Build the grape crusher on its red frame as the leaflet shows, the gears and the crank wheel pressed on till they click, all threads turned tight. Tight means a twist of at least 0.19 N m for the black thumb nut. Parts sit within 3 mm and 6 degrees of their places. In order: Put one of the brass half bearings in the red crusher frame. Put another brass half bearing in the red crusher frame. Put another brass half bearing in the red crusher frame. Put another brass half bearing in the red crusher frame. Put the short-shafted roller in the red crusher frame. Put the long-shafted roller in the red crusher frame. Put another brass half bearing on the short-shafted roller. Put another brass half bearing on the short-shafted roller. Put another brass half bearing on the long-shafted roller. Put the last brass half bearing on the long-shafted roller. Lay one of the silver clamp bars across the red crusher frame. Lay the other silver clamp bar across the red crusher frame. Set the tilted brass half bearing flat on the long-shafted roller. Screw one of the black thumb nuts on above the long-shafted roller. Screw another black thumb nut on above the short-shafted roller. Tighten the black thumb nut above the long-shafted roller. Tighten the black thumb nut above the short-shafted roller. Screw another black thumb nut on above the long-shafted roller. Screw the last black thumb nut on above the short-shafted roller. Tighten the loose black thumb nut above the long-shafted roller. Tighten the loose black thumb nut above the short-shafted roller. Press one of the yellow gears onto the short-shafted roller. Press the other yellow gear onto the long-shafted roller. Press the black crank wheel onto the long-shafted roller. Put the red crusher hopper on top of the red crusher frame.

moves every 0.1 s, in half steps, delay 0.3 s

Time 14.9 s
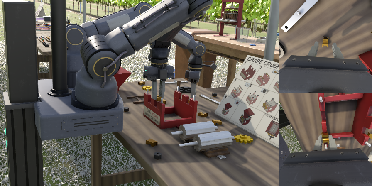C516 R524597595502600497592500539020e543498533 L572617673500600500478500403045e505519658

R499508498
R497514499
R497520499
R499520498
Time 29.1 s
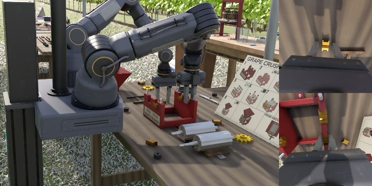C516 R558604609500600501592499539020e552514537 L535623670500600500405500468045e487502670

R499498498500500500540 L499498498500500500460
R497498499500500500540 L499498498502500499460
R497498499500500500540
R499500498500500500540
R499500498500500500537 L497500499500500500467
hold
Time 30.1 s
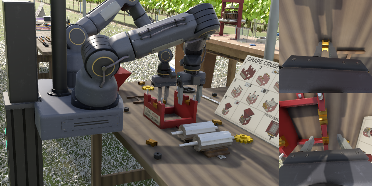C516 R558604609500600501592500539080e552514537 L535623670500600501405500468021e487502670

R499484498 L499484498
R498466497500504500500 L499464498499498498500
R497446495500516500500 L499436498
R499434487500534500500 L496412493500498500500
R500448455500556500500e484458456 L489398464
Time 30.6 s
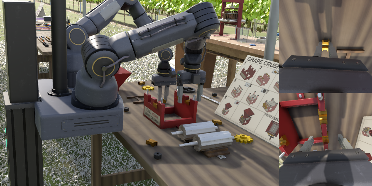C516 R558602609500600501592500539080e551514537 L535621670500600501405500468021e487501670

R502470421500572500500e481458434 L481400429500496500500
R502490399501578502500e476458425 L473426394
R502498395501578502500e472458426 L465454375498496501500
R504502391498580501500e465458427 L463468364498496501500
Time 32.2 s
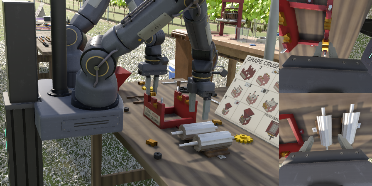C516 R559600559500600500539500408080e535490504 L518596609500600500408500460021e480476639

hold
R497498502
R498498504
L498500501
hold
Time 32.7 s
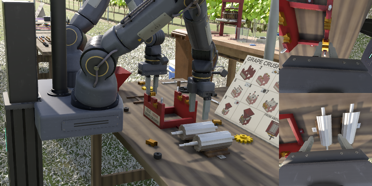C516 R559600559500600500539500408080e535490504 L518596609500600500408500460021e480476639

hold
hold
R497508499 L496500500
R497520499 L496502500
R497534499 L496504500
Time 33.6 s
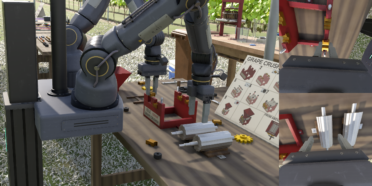C516 R559605559500600500539500408080e537493506 L518597609500600500408500460021e480476638

R497524499 L498510501
R498510501 L498514501
L498518501
L497520499
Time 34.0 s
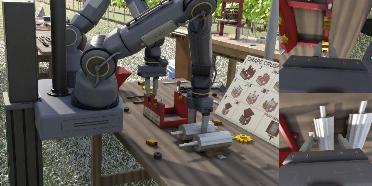C516 R559615559500600500539500408080e542499509 L518598609500600500408500460021e481476638

L497518499
L498512501
L498510501
hold
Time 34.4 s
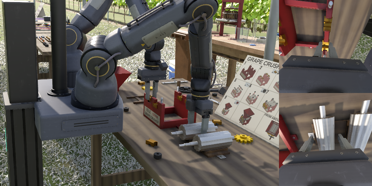C516 R560617559500600500539500408080e543499509 L518602609500600500408500460021e484478637

hold
R497500499500500500460 L498500501500500500540
R497500499500500500460 L498500501500500500540
R498498501500500500460 L498500501500500500540
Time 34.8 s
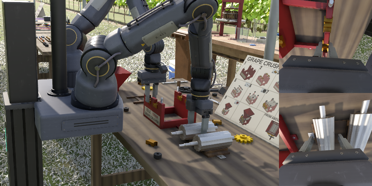C516 R559617559500600500539500408080e543499509 L518604609500600501408500460021e486479636

R498498501 L498500501500500500540
L497500499500500500540
R497498499500498500460 L497500499500500500532
R497498499500500500490
R497498499500500500490
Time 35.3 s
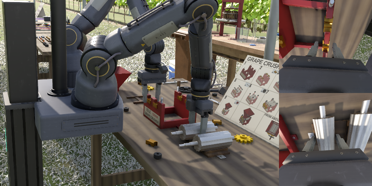C516 R559617559500600500539500408059e543499509 L518604609500600501408500461053e486480636

R498496501500500500490 L497496499
R498484501 L497484499
R498466501 L497470499
R498438501e474470481 L497450502499492498500
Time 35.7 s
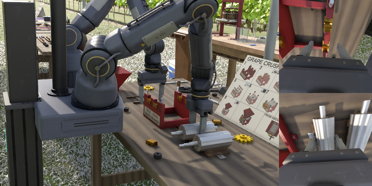C516 R559617559500600500539500408056e543499509 L518604609500600501408500461078e486480636

R495412508e464460480 L490436511500482500500
R481406538e468460502 L471454544500466500500
R466414574 L453484579500452500500
R457426601 L443504600500446500500
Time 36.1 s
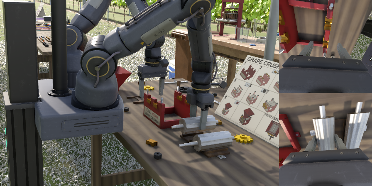C516 R559608559499600500539500408056e540496507 L518596609500600500410500457078e481476638

R452434614 L438514608500446500500
R447440614 L437518609500448500500
R449444610e506500572 L439518605500450500500
R448444612 L439518605500450500500
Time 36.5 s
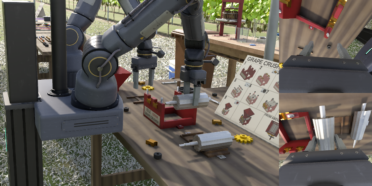C516 R553591576500600500539500408056e535488512 L508593627500600500431500427078e468471644

R449450610 L439518605502450499500
R450476608 L437518606502450499500
R458512593 L437518606500450500500
R476548551e515538561 L441518601501450502500
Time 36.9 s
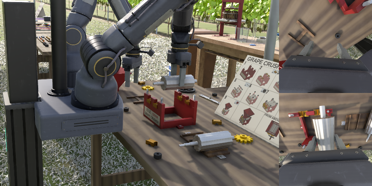C516 R542580600500600500539500408056e535487528 L495597651500600500463500407078e458470652

R492568514 L444522595503450501500
R501560494 L459532569502458499500
R501536494 L473540543500468500500
R500514496 L485538521501480502500
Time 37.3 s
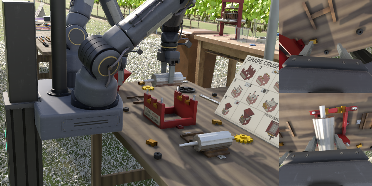C516 R534586617500600500539500408056e536491546 L482602674500600500502500400078e451472659

R500500496 L496530505501492502500
R500494496 L501514497
hold
L498498497502500499500
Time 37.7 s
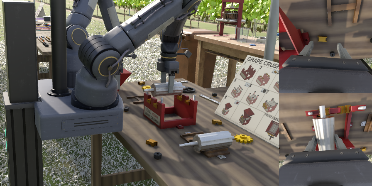C516 R535594617500600500539500408056e539496549 L477610683500600500522500403078e454477667

hold
L501498497
hold
hold
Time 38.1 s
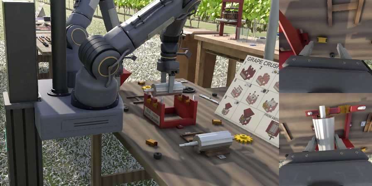C516 R535594617500600500539500408056e539496549 L477612683500600500523500403078e456479668

R500494496
L500498496
R500494496
hold
hold
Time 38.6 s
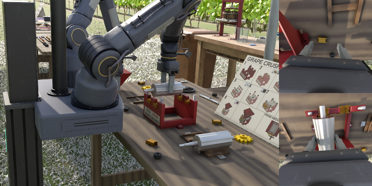C516 R535594617500600500539500408056e539496549 L477612683500600500523500403078e456479668

hold
R498498497
R500502496499500498500
R500506496
R499506498
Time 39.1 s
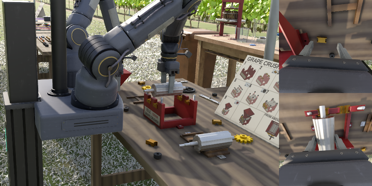C516 R535594616500600500539500408056e539496548 L478612683500600500523500403078e456479668

R499512498
R499516498
R498516497
R498516497
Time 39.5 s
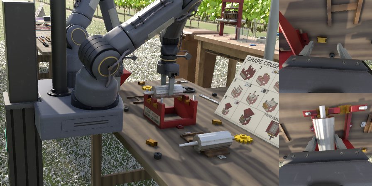C516 R535597616500600499539499408056e539497549 L478612683500600500523500403078e456479668

R499514498
R499510498
hold
R498496497
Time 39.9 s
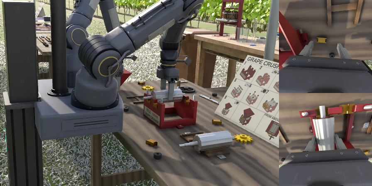C516 R535602616500600499539499408056e540499551 L478612683500600500523500403078e456479668

hold
hold
R499500498500500500524
hold
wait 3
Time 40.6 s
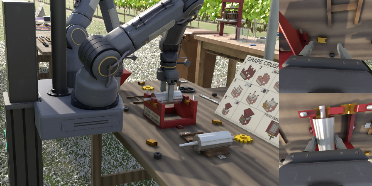C516 R535603616500600500539499408056e540500552 L478612682500600500523500403078e456479668

hold
R500490496
R500476496
R498452497e495484482
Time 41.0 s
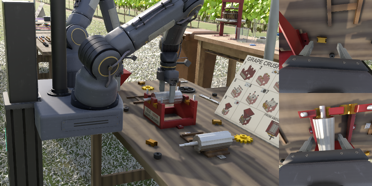C516 R535604616500600500539499408080e540500552 L478612683500600500523500403078e456479668

R499426498
R493422471
R479432426
R475454386
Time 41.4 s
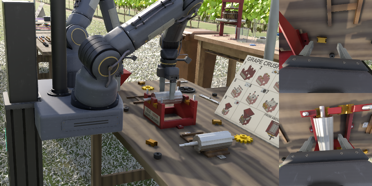C516 R535598616500600500539499408080e539498550 L478612683500600500523500403078e456479668

R479472366e468450387
R499490365e467464386
R528502369
R555510375
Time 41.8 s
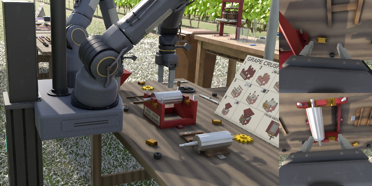C516 R531584602501600500539499408080e533486534 L478612683500600500523500403078e456479668

R576516388
R587520395
R591520397e496516441
R588522396500500500500
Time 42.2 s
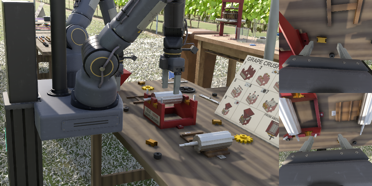C516 R537584574500600500539500408080e525479511 L478612682500600500523500403078e456479668

R590524395
R576528411
R557538433
R535542459
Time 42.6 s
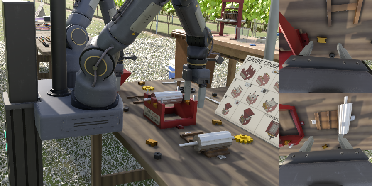C516 R556589551500600500539500408080e523482498 L478612682500600500523500403078e456479668

R515540483
R503528498
hold
hold
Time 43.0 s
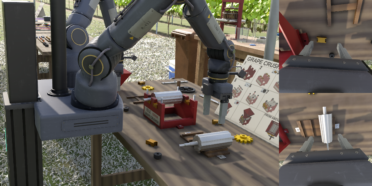C516 R569597536499600500539500408080e527488493 L478612682500600500523500403078e456479668

hold
hold
hold
hold
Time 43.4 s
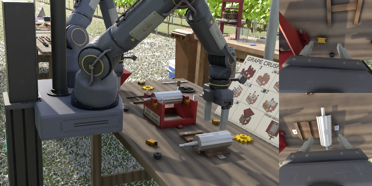C516 R570600536500600500539500408080e529490493 L478612682500600500523500403078e456479668

R497498502
hold
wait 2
R499508498
R497520499e514518496
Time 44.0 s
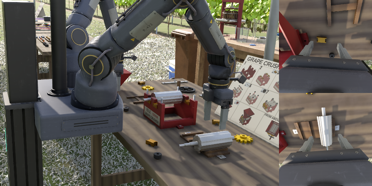C516 R569600536500600500539500408080e529490493 L478612682500600500523500403078e456479668

R498536501500498500500
R498546501
R498550501
R497548499
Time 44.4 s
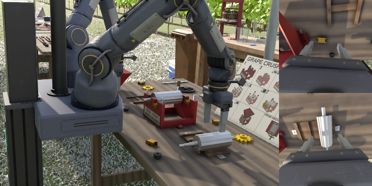C516 R569603536500600500539500408080e530491493 L478612682500600500523500403078e456479668

R497540499
R497526499
R499512498
hold
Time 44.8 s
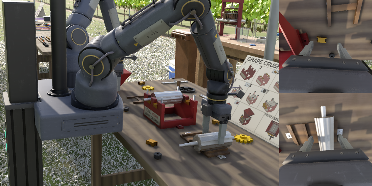C516 R569614536500600500540500408080e536497494 L478612682500600500523500403078e456479668

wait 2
R497498499500500500460
R497498499500500500460
R497498499500500500460
hold
R498498501500500500460
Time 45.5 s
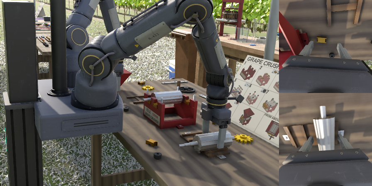C516 R569617536500600500540500408080e538500495 L478612682500600500523500403078e456479668

R500498500500500500460
R498498501500500500490
R498498501500500500490
R498490501500500500490
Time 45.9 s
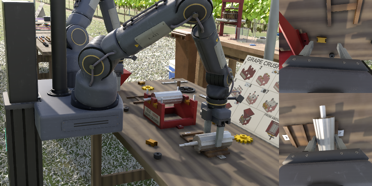C516 R569617536500600500540500408057e538499495 L478612682500600500523500403078e456479668

R498476501
R500450500503500501500
R497422499506500501500
R490396518509500504500e452456481
R475390554516500506500
R464390582523500509500
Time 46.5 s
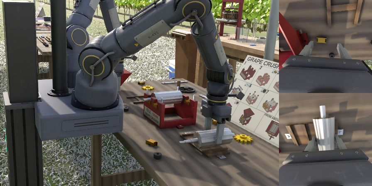C516 R569612536499600500540501408056e535497494 L478612682500600500523500403078e456479668

R457398596525500510500
R453406608525500510500
R448422616525500510500e499492513
R445450623526500512500
